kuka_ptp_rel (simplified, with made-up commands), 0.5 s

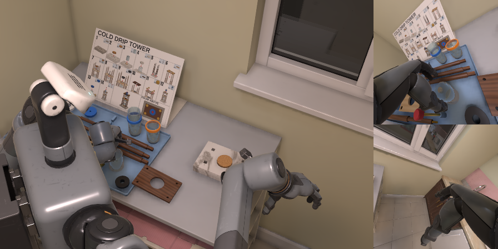R joints 79 94 -65 133 75 -69 64, 542 -224 1279, 0 0 -100, 100 0 0, 96, tips 17 -13 122, 29 106 123, 6 107 125, -18 107 121. L joints -41 13 -1 123 -22 -66 70, 282 437 894, 0 0 -100, -44 -90 0, 72, tips 16 -3 124, 28 -91 125, 6 -91 125, -13 -41 67. Torso joints 809. Base. Camera -14 -780 2315, 30 62 -72, 91 -40 3

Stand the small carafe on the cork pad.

R: PTP_REL {A1 0.05, A2 0.03, A3 0.03, A4 0.01, A5 0.08, A6 -0.03, A7 -0.03}
L: PTP_REL {A1 -0.07, A2 0.62, A3 -0.39, A4 -0.74, A5 -0.41, A6 -0.10, A7 2.51}
L: GRIP(72.0)
